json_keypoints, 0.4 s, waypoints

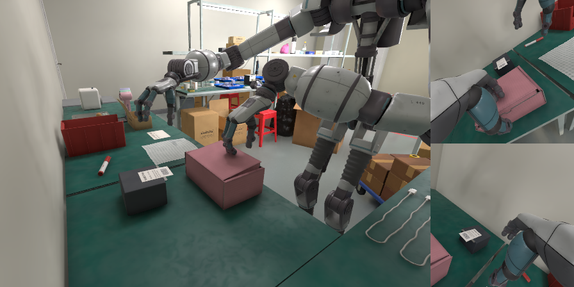R 819 -218 189, 25 29 -92, 86 37 35, 100, tips 21 -2 153, 30 118 154, 5 119 155. L 611 3 124, 1 0 -100, -100 -7 -1, 58, tips 21 -18 153, 30 -98 155, 5 -96 154. Camera 1019 537 402, -47 -80 -38, -87 50 1
{"right": {"points": [788.6, -253.2, 299.4, 767.1, -240.5, 167.5, 870.5, -195.8, 209.8], "thumb": [21.1, -2.4, 153.2], "index": [30.3, 118.0, 154.3], "middle": [5.3, 118.7, 154.9]}, "left": {"points": [609.8, 3.5, 243.9, 571.6, 0.3, 123.7, 649.5, 5.5, 124.1], "thumb": [21.2, -18.3, 153.4], "index": [29.9, -98.0, 155.1], "middle": [5.2, -95.6, 153.7]}}

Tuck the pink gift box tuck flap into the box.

{"right": {"points": [791.4, -263.5, 305.2, 774.2, -248.8, 173.1, 876.6, -206.7, 218.6], "thumb": [21.4, -2.4, 153.0], "index": [30.3, 117.3, 154.5], "middle": [5.4, 118.6, 154.3]}, "left": {"points": [622.6, 4.5, 230.7, 564.2, 0.6, 119.0, 640.7, 5.6, 105.9], "thumb": [21.0, -18.4, 153.5], "index": [29.8, -97.4, 154.5], "middle": [6.2, -96.7, 154.7]}}
